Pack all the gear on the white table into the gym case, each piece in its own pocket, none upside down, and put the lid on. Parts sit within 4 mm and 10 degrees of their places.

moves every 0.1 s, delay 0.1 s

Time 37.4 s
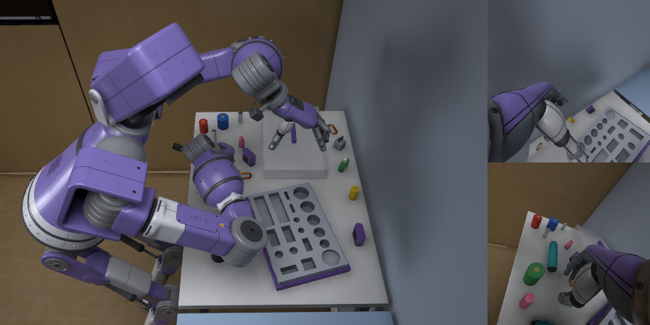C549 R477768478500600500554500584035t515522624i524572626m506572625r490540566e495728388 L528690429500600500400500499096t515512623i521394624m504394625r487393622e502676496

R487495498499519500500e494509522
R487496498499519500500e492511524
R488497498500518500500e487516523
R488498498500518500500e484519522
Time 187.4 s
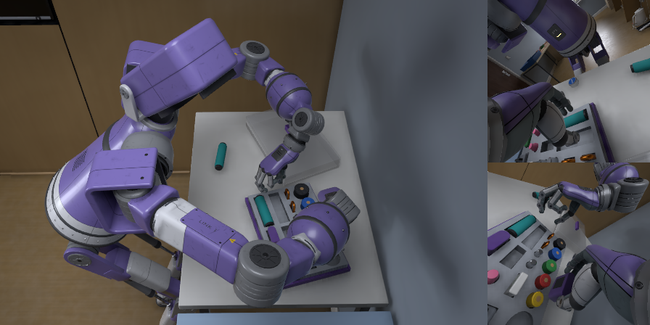C549 R554758425526596504485500599047t515515625i524576625m506578625r490542556e503688346 L515760459502599487588504547042t515481624i524425625m507425625r490459566e502706537

R451502498500493501500e483496481 L464502543497516499500
R456507499500494500500e487500487 L464502542497516499500
R468514500500496501500e493504493 L464503542497516499500
R480517500500497501500 L465503543497516498500
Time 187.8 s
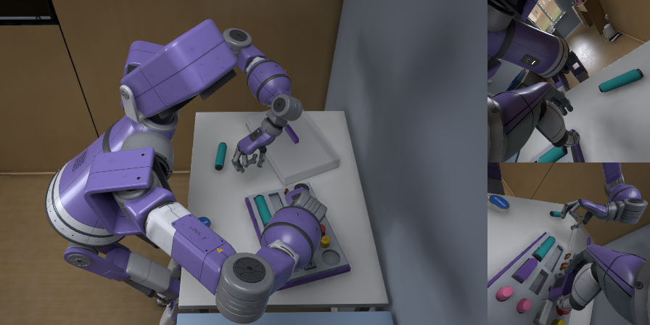C549 R533759424526596506475500597047t515515625i524576625m506578625r490542556e496686338 L499761478501598482597504525042t515482624i524424625m507425625r490459566e488705551

R491516500 L465506542497516499500
R497512500 L465510541497516499500
L468515538497515499500
L474519531498512499500
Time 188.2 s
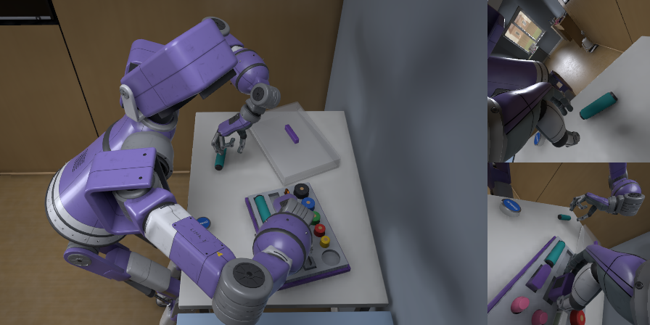C549 R527765425525597507473500596047t515515625i524576625m506578625r490542556e495689338 L484763496499597476600501501042t515482624i524424625m507425625r490459566e470702562

R501500500 L484520519499507499500
L494516508500503500500
L499509503
L500503500
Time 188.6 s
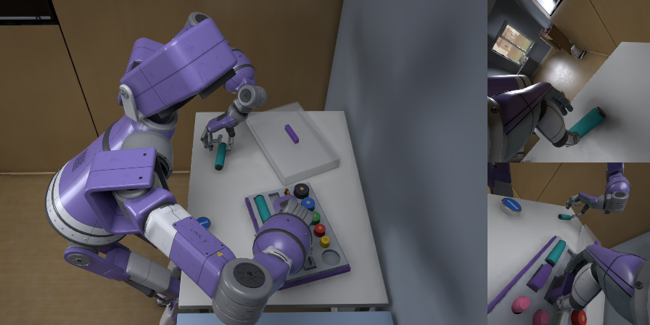C549 R527765425525597507473500596047t515515625i524576625m506578625r490542556e495689338 L476771505497597474599500489042t515482624i524424625m507424625r490459566e461701565

hold
hold
hold
R500501500 L500501500
R500503499 L500503500
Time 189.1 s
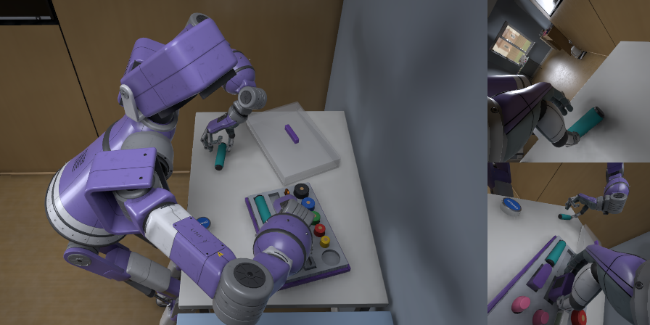C549 R527765425525597507473500596047t515515625i524576625m506578625r490542556e495689338 L476772505497597474599500489042t515482624i524424625m507424625r490459566e461702565

R499504499 L500505500
R500505499 L500505500
R500505500 L500505500
R500505500 L500506500
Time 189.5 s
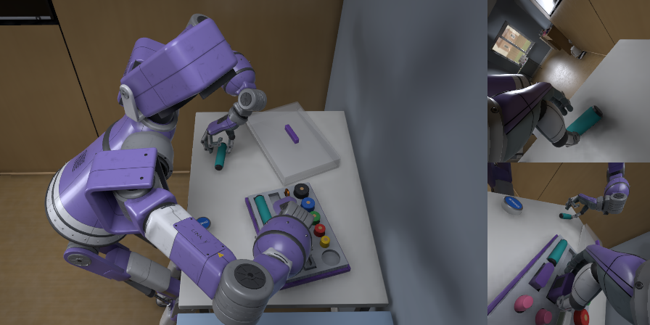C549 R527767424525597507473500596047t515515625i524576625m506578625r490542556e495690338 L476774505497597474599500489042t515482624i524424625m507424625r490459566e461702565

R500505500 L500506500
R500505500 L500505500
R500505500 L500505500
R500505500 L500506500
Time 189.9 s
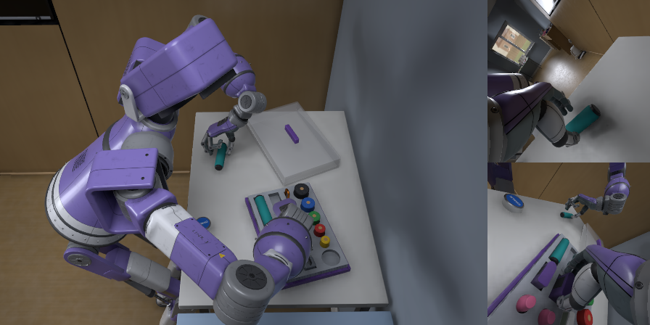C549 R527769424525597507473500596047t515515625i524576625m506578625r490542556e496691338 L476776505497597474599500489042t515482624i524424625m507424625r490459566e462703565

R500505500 L500506500
R500505500 L500505500
R500505500t500509499i499497500m500495499r500501500 L500505500t500496500i500503500m500503500
R500505500t500503500i500499500m500499500r500501500 L500506500t500494500i500504500m500505500
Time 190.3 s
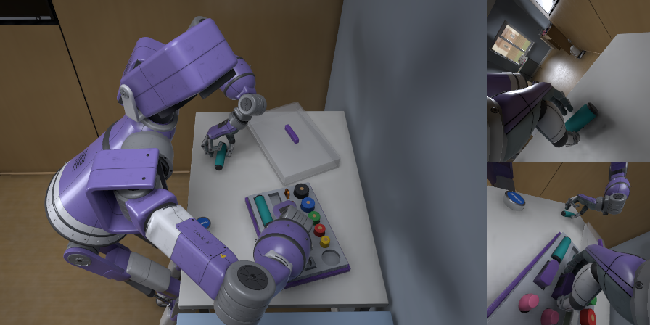C549 R527772424525597507473500596047t515515625i524576625m506578625r490542556e496692338 L476779505497597474599500489042t515482624i524424625m507425625r490459566e462704565

R500505500t500499500i500501500m500501500r500499500 L500505500i500504500
Rt500498500i500501500m500501500r500499500 Lt500496500i500504500m500505500
Rt500498500i500502500m500502500 L500501500t500496500i500504500m500505500
Rt500498500i500503500m500503500 Lt500496500i500504500m500505500
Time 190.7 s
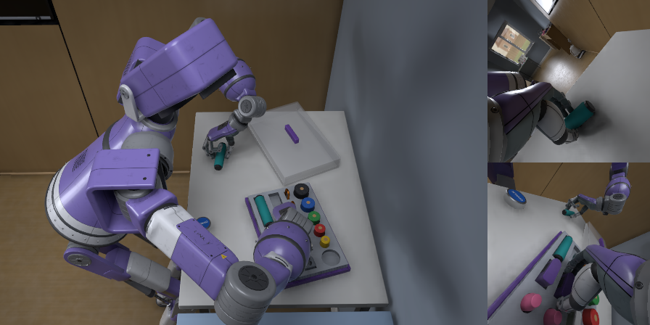C549 R527773424525597507473500596051t515512625i524577625m506579626r490542556e496693339 L476781505497597474599500489031t515476624i524429625m507430625r490459566e463705564

Rt500494500i500509500m500506500r500500502 Lt500496500i500504500m500505500
Rt500496500i500510500r500499505 Lt500501500i500504500m499500500
Ri500509500m500503500r500498507 Li500504500m500499500
Ri500506500r500498506 Lt501495499i500501500m500502499
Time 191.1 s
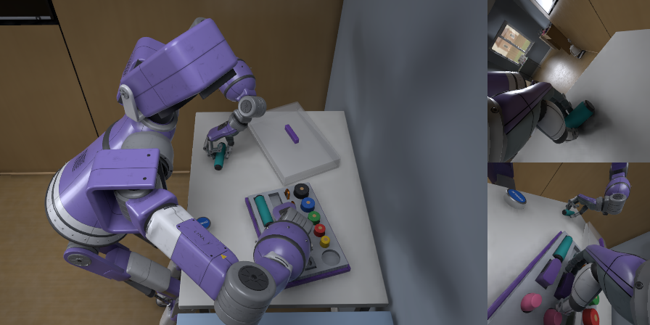C549 R527773424525597507473500596062t515508625i524585626m506585626r490541559e496693339 L476781505497597474599500489027t515475625i524433625m506433626r490459566e463705564

Ri499500500r500499505 Lt501489498i499501500m500505499r500500498
R500498500i500498500e501496501 L500498500t502485497i499503499m500507498r500500497
R500490500i500497500e499490498 L501489499t501487497
R497481500500499500500t500501500i500498500r500500501 L504480495500499500500i499506498m500507497r500500497
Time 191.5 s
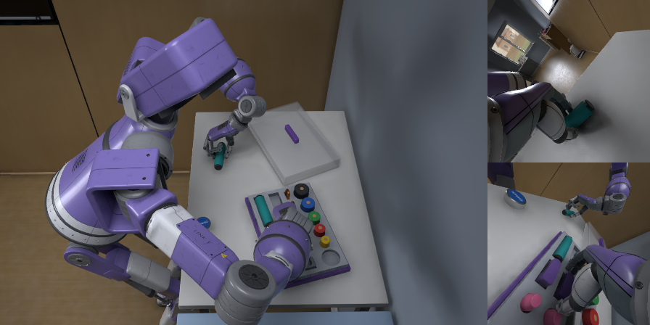C549 R527773424525597507473500596063t515508625i524587625m506585626r490540565e496693339 L476780505497597474599500489025t515473624i523433626m507433626r490459564e463705564

R486475502499495501500 L513475483500497500500r500500497
R476476505498490503500t500500499m500501500 L522474472500495500500e527499491
R467483506497485504500t500499500 L529477464500493500500m499507498r500500497
R460492507497483504500t500499500e504495505 L532482461500492500500
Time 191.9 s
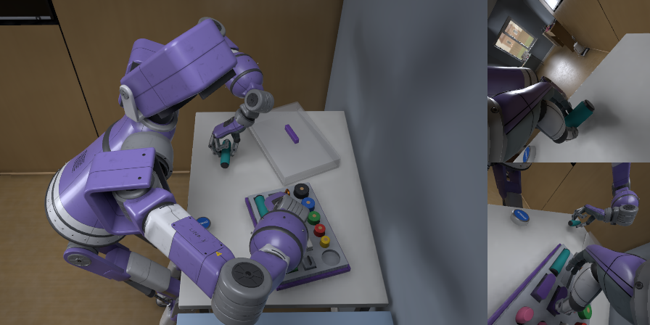C549 R520763426522597508463501593062t515509624i524585625m506585626r490540566e495688337 L483769496499597475600500495024t515473624i523433625m507434625r490459560e468704563

R458497508496482504500e508495508 L533486459499492500500
R459500508496482504500e511497511 L532489459499492500500t500488497i500505499r500499497
R458501508497482505500e512498512 L533490459500492500500
R458502507497483505500 L533492459500492500500
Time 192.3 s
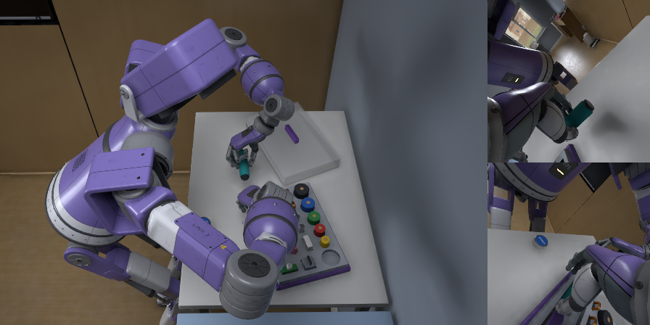C549 R501762429514599507439503579063t515508624i524585625m506586626r490540566e498686341 L498763478501597475600501507024t515473624i523433625m506434625r490459557e486706553

R458503508496483504500 L533494459499492499500r500499499
R459504508496482504500 L532497459499492499500
R458507509497482504500e520505529 L533502458500492499500e527503465
R459510508497483504500e521507534 L531508461500492499500e523504465
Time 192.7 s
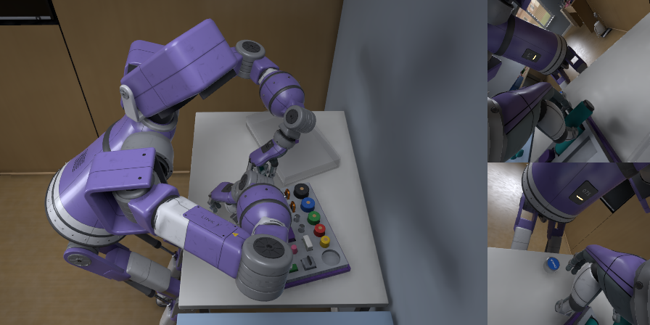C549 R482763432506600504419503559063t515508624i524585625m506586626r490540566e505687349 L512761459504597475598501519024t515473624i524433625m506434625r490458556e500708538

R461515507497484504500e520512536 L524515471499494499500e514508473
R467520506497486504500e516517535 L515521482499496499500e507510483
R479520505498491503500 L507519492
R491517502 L502514498
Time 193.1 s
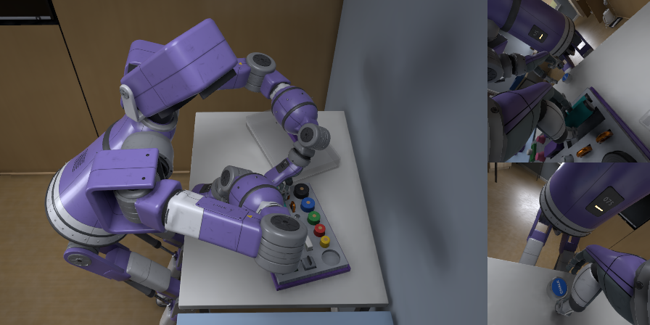C549 R466771435500600500408500539063t515508624i524585625m506586626r490540566e514692365 L522768448507597475596500527024t515473624i524433625m506434625r490457556e507711526

R498509500 L500506500
hold
hold
hold
R500500500500499500500
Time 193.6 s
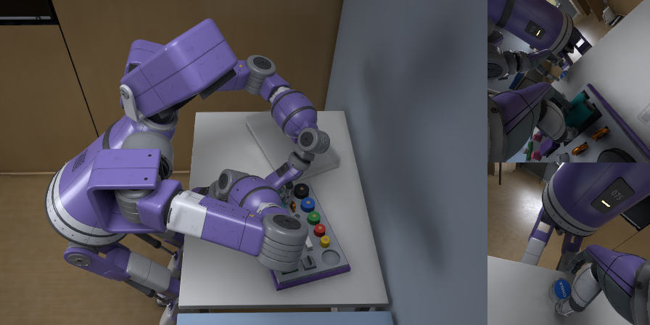C549 R465774435500600500408500538063t515508624i524585625m506586626r490540566e515696368 L522770448507597475596500527024t515473624i524433625m506434625r490457556e507713525

hold
hold
L500501500
R500502500 L501501500500502500500
R500504500 L501501500501503500500
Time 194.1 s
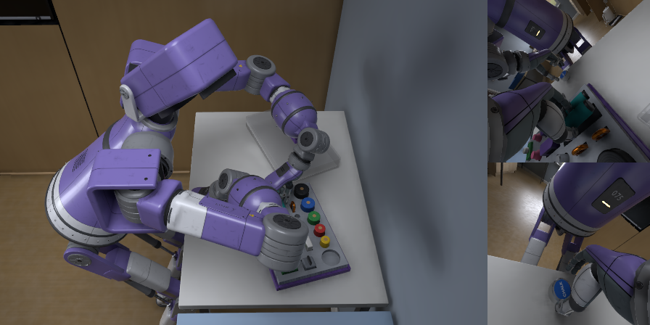C549 R465774436500600500407500538063t515508624i524585625m506586626r490540566e515696368 L522770448507597475596500527024t515473624i524433625m506434625r490457556e507713525

R500505500 L501502500t499488497r500499500
R500505500 L500504500
R500505500 L500505500
R500505500 L500504500
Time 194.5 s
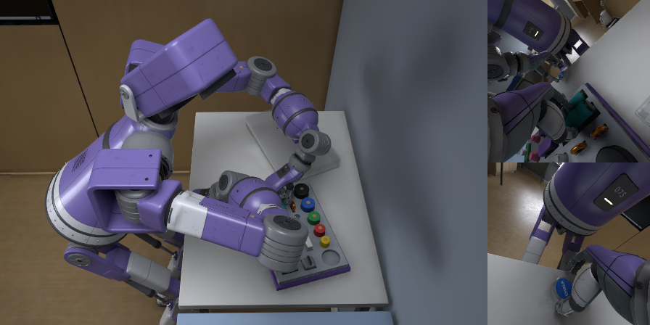C549 R465776435500600500407500538063t515508624i524585625m506586626r490540566e515697368 L522772448507597476597500524024t514473624i524433625m506434625r490457556e508713524

R500505500 L500504500
R500505500
R500505500 L500501501
R500505500t500503500i500497500m500496500 L500501500
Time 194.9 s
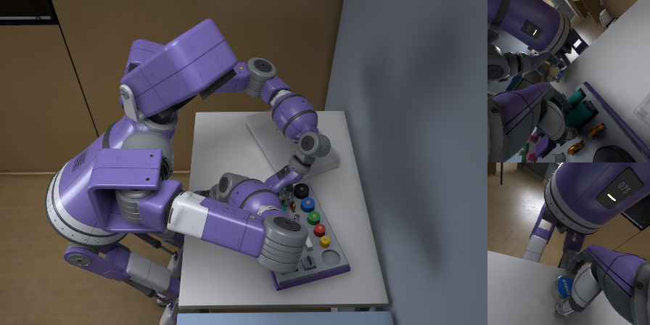C549 R465778436500600500407500538063t515508624i524585625m506586626r490540566e515699368 L522773448507597476597500524024t514473624i524433625m506434625r490457556e507714523

R500504500t500505500i500495500m500495500 L500501500
R500504500m500495500 L500501500t500492498i500504499m500505498
Rt500504500i500495500m500495500 L500502500t500498500i500501500m500501500
Rt500504500i500495500m500495500 Lt500501500i500499500m500499500
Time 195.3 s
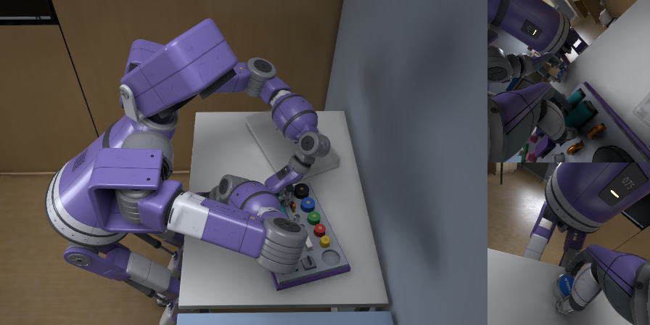C549 R465780436500600500407500538055t515511624i524581626m506582626r490540566e515700369 L522773448507597476597500524024t514473624i524434625m506434625r490457556e507714523

Rt500504500i500495500m500494500 L500500500t500501500i500498500m500498500
Rt500504500i500495500m500494500 Lt500501500i500497500m500498500
R500500500t500504500i500495500m500494500 Lt500502500i500496500m500497500
Rt500499500i500495500m500500499 Lt500504500i500494501m500495500r500501502
